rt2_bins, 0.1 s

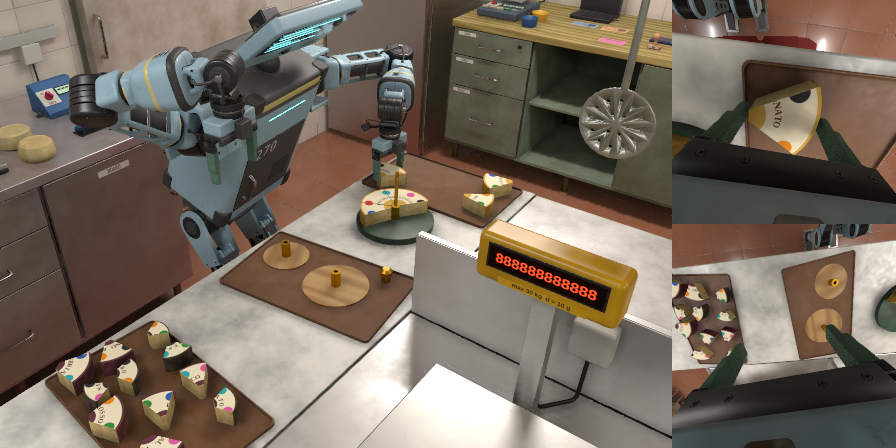R 320 -424 364, 0 0 -100, 0 100 0, 110. L 336 265 41, 0 0 -100, 24 97 0, 95. Base. Camera 1150 -1347 1003, -45 71 -54, 85 53 -1

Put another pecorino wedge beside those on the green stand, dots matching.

0 128 128 128 128 128 128 0 128 128 128 128 128 128 72 128 128 128
